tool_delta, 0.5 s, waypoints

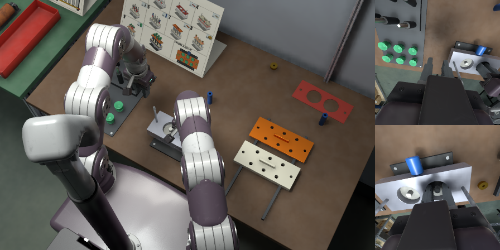R -45 1500 728, -1 100 0, 85 1 -52, 25. L -203 1401 865, 0 100 0, 86 0 -51, 25. Base. Camera 1573, -3 89 46, 100 3 0

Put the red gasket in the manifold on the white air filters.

R501500477500500500500 L500500500 B500500500
